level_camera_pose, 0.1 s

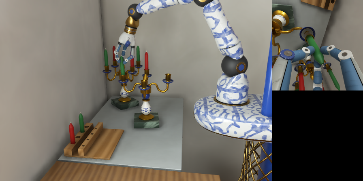R -80 243 1273, -30 95 12, -84 -32 44, 17, tips 0 -16 146, 13 8 146, -16 10 146. Base. Camera 1395, -1 30 95, 100 3 0
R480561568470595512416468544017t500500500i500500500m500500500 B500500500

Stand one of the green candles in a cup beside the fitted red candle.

R480559568470595512416468544019t500498500i501500500
